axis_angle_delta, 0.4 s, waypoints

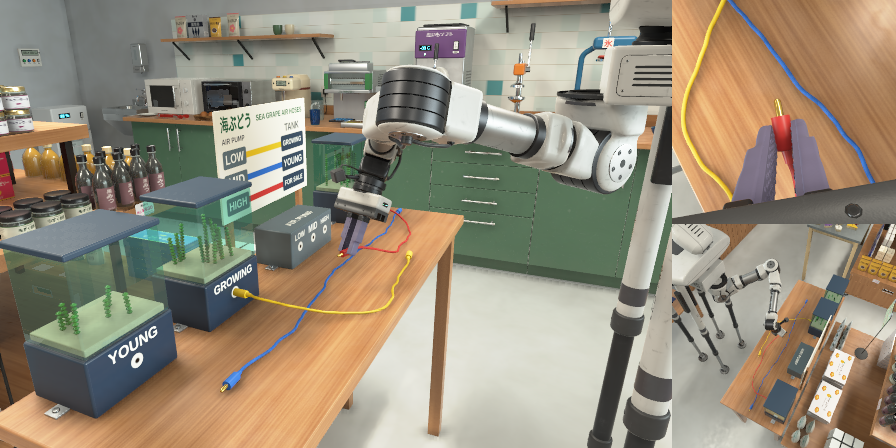R 667 44 83, 15 44 -88, 95 -32 0, 14. Base. Camera 287 915 459, 40 -86 -32, -91 -42 -1

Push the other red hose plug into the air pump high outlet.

position: 1.3 -5.2 4.5; rotation: 0.02 0.00 -1.00 25.7; gripper: 0.0
